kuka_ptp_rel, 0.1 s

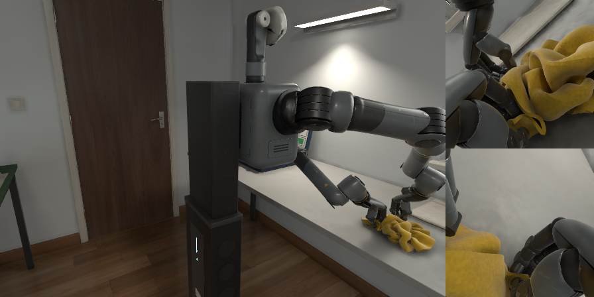R joints 71 51 -101 69 128 -33 -54, 616 -234 16, -7 -12 -99, 45 88 -13, 2, tips 18 44 119, 25 61 123, 6 64 122, -14 64 121. L joints 58 -2 -99 70 10 -71 106, 488 -206 19, 16 0 -99, -98 12 -16, 0, tips 19 -45 120, 25 -60 124, 6 -61 124, -13 -56 122. Torso joints 730. Base. Camera -462 -699 561, 47 84 -26, 87 -49 0

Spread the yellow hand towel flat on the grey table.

R: PTP_REL {A1 0.37, A2 0.34, A3 -0.65, A4 0.80, A5 -0.38, A6 0.52, A7 0.68}
R: GRIP(0.0)
R: SET_thumb({thumb_x 0.0, thumb_y 1.3, thumb_z -0.7})
R: SET_middle({middle_x 0.0, middle_y -2.0, middle_z -1.1})
R: SET_ring({ring_x 0.1, ring_y -1.4, ring_z 0.0})
